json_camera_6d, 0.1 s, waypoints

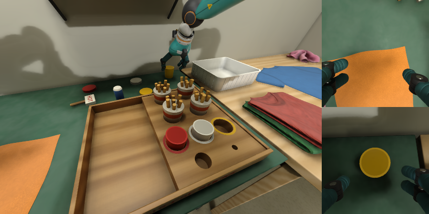R 55 -196 551, -19 36 91, 93 -23 28, 73, tips 0 -45 146, 12 44 147, -12 44 147. L -374 -7 192, -2 64 77, 100 -6 7, 77, tips 0 48 145, 12 -46 146, -12 -46 146. Base. Head -20 40. Camera 271, 0 -76 -64
{"right": {"position": [0.055, -0.196, 0.551], "rotation": [-0.314, -0.904, 0.288, 0.930, -0.233, 0.282], "gripper": 0.073, "thumb": [0.000, -0.045, 0.146], "index": [0.012, 0.044, 0.147], "middle": [-0.012, 0.044, 0.147]}, "left": {"position": [-0.374, -0.007, 0.192], "rotation": [-0.089, -0.763, 0.640, 0.996, -0.057, 0.070], "gripper": 0.077, "thumb": [0.000, 0.048, 0.145], "index": [0.012, -0.046, 0.146], "middle": [-0.012, -0.046, 0.146]}, "base": [0.000, 0.000, 0.000], "head": [-0.350, 0.700]}

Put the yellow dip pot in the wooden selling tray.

{"right": {"position": [0.053, -0.198, 0.559], "rotation": [-0.314, -0.905, 0.287, 0.931, -0.233, 0.281], "gripper": 0.071, "thumb": [0.000, -0.045, 0.146], "index": [0.012, 0.044, 0.147], "middle": [-0.012, 0.044, 0.147]}, "left": {"position": [-0.373, -0.007, 0.193], "rotation": [-0.088, -0.766, 0.637, 0.996, -0.055, 0.072], "gripper": 0.076, "thumb": [0.000, 0.048, 0.145], "index": [0.012, -0.046, 0.146], "middle": [-0.012, -0.046, 0.146]}, "base": [0.001, 0.000, 0.000], "head": [-0.343, 0.701]}
